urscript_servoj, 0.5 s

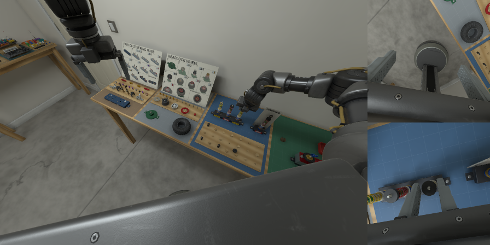R joints 85 56 -109 95 -61 -30 -15, 560 -492 134, 34 -28 -90, -64 -77 0, 30. L joints 130 16 -117 88 -77 38 157, 550 168 460, 0 0 -100, 0 -100 0, 110. Torso joints 904. Base. Camera 121 -14 724, 57 -11 -81, -20 -98 0
servoj([1.4748, 0.9804, -1.8954, 1.6499, -1.0566, -0.5237, -0.2549]) # right
rq_move(186) # right
servoj([2.2608, 0.2750, -2.0426, 1.5284, -1.3524, 0.6709, 2.7380]) # left
rq_move(0) # left
set_torso([0.904])
set_base([0.000, 0.000, 0.0000])

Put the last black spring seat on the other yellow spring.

servoj([1.4780, 0.9941, -1.8912, 1.7607, -1.1154, -0.5710, -0.1554]) # right
rq_move(173) # right
servoj([2.2617, 0.2771, -2.0414, 1.5319, -1.3524, 0.6700, 2.7397]) # left
set_base([0.000, 0.000, -0.0002])
